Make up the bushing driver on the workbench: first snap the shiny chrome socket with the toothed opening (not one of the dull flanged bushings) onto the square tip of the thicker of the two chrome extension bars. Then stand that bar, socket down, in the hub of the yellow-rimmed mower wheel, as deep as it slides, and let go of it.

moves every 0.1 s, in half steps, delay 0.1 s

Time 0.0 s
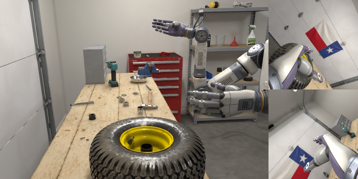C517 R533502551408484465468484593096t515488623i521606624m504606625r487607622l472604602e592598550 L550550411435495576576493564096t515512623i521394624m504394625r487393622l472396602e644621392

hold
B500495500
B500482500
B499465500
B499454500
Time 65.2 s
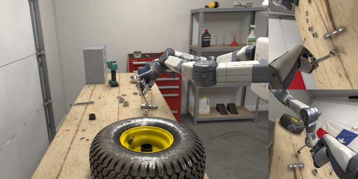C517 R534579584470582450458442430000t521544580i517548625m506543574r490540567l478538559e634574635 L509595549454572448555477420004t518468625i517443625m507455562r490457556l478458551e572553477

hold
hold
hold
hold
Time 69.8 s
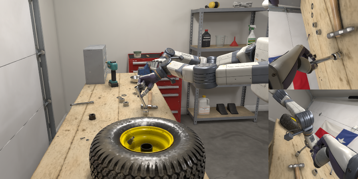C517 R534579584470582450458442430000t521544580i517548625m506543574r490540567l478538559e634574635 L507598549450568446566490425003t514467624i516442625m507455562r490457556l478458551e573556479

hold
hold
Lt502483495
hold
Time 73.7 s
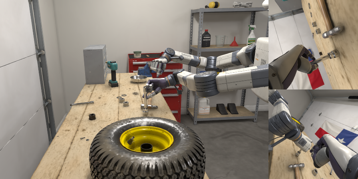C517 R534579584470582450458442430000t521544580i517548625m506543574r490540567l478538559e634574635 L515600550433544440566498425007t516469625i515439626m507455562r490457556l478458551e575565480

Lt499506500m500501507r500502506l500502505
Li500495500m500501505r500502504l500502504
Li500499500m500501507r500503504l500500504
Lt500499500m500500505r500502504l501501504
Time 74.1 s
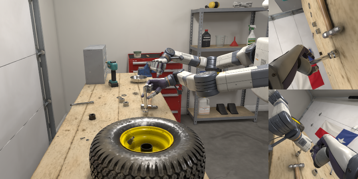C517 R534579584470582450458442430000t521544580i517548625m506543574r490540567l478538559e634574635 L515600550433544440566498425017t515476625i515431626m507456568r490459560l478460555e575565480

Lm500500505l501501504
hold
Lr500500502
Ll500500501
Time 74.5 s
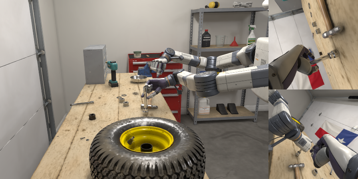C517 R534579584470582450458442430000t521544580i517548625m506543574r490540567l478538559e634574635 L515600550433544440566498425016t515475625i515431626m507457573r490461564l479461559e575565480

Lm499500501r500499501
L500500500500506500500r500499501
L500500498500512498500m500500501
L500500496500522498500
L500500494502530496500
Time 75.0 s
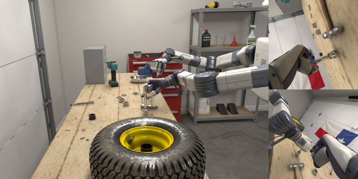C517 R534579584470582450458442430000t521544580i517548625m506543574r490540567l478538559e634574635 L515600550431544443563498423016t515475625i515431626m506457574r490460566l479461560e574565478

R493498490500502496500 L501500492502536496500
R484496477497502488500 L499498492502538494500
R471492458493504480500 L500500494502538494500
R458492445490506473500 L498500494502536496500
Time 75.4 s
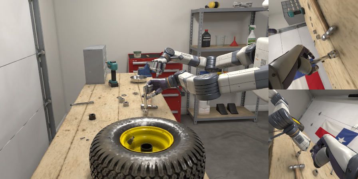C517 R533578582473582450455443431000t521544580i517548625m506543574r490540567l478538559e632574634 L515600550421547461543497410016t515475625i515431626m507457574r490460566l479461560e571564466

R452490437490508469500 L499502492502536496500e492486438
R452488435490508467500 L499500492502536494500e494482438
R454488435490508467500 L499500492502536494500e496484442
R454490435490508469500 L498498494504536496500e497480450
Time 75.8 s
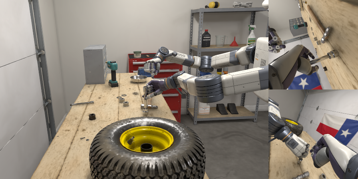C517 R524577569488583445441449437000t521544580i517548625m506543574r490540567l478538559e619571627 L514601549415550482519497402016t515475625i515431626m507457574r490460566l479461560e569561453

R454490435490508469500 L498500494502532496500
R454490435490508469500 L498500496502524496500
R462506446492506474500 L500500498502514498500
R474526464495504482500
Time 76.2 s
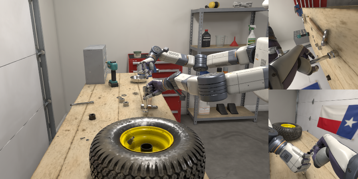C517 R515574556504579439427460444000t521544580i517548625m506543574r490540567l478538559e607567617 L514600549415553502496498400016t515475625i515431626m507457574r490460566l479461560e569558445

R487538483497504490500 L500500500500502500500
R496534494
R500526500
R500516500500500500500
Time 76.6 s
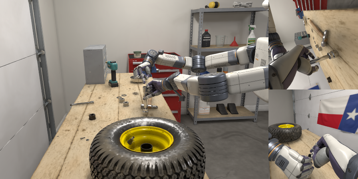C517 R512580550509577437422466447000t521544580i517548625m506543574r490540567l478538559e603569611 L514600549415553505494498400016t515475625i515431626m507457574r490460566l479461560e569557444

R498508500e500496502
hold
R500500502
hold
